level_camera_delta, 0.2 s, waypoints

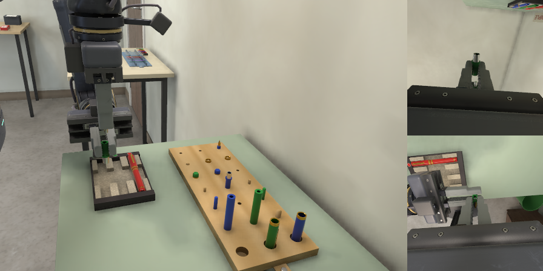R -140 190 440, 0 100 0, 36 0 -93, 8. L -144 239 437, 35 0 -94, 94 0 35, 10. Base. Camera 374, 3 43 90, 100 -6 0

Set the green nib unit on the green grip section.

R497509499500500500492 L500500500500500500490 B500500500
